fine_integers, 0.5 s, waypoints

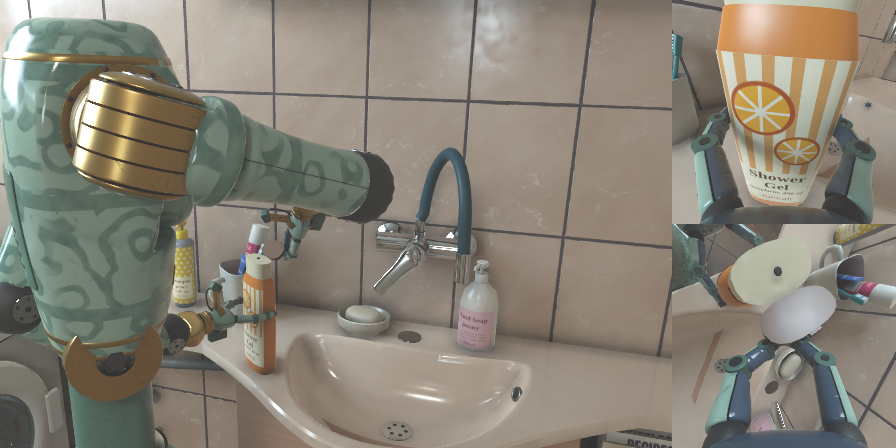R 332 227 218, -7 51 -86, 21 85 49, 0, tips 0 -5 96, 0 2 97. L 282 240 121, 98 21 1, 21 -98 0, 73, tips 0 41 97, 0 -42 97. Camera -68 -690 560, 46 84 -28, 88 -47 2
33237,22683,21801,-2857,-28962,-7895,0,0,-516,9635,0,222,9703,28219,23982,12055,-21035,-2239,-21154,7270,0,4114,9705,0,-4245,9709

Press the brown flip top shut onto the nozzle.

30836,23209,23653,-2857,-28977,-7858,0,0,-62,9410,0,-422,9347,28148,24079,11960,-21073,-2256,-21112,5773,0,934,9433,0,545,8806
